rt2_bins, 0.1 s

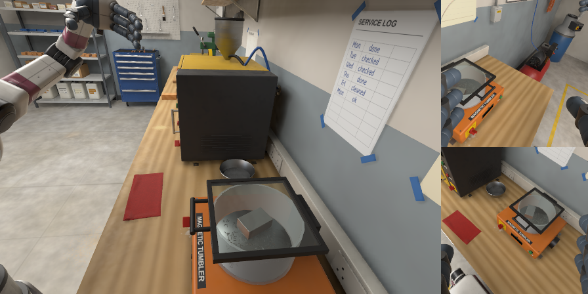R 347 -133 608, 61 50 -61, 72 -67 17, 126, tips 0 -75 145, 23 74 147, 0 74 147, -23 74 147. L 404 232 549, 40 -86 -33, -87 -46 15, 110, tips 0 65 145, 23 -63 147, 0 -63 147, -23 -63 147. Camera 592 -327 575, 12 85 -51, 99 -11 4

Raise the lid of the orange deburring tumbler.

0 128 128 128 128 128 128 0 128 128 128 128 128 128 128 128 128 128 128 128 135 118 119 142 124 128 64 128 127 128 128 131 128 128 131 128 128 131 128
